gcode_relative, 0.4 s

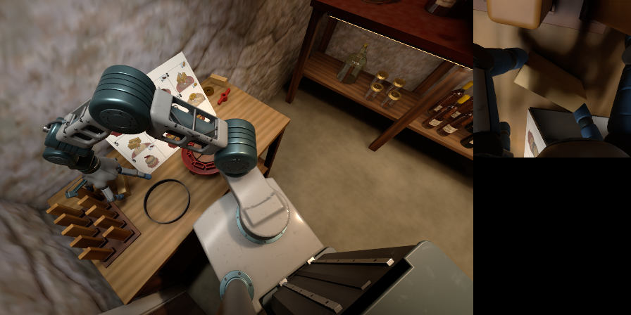R 446 367 43, -1 -2 -100, 96 -29 0, 84, tips 0 -50 157, 106 0 151, 0 52 157, -105 0 152. Base. Camera -5 130 738, 40 -25 -88, -52 -85 0

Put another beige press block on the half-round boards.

G91 G1 X-2.2 Y2.8 Z55.9 A-1.6 B-3.4 C-9.9 S68.3
M100 (index) -4.3 0.0 2.5
M100 (ring) 3.9 0.0 2.3
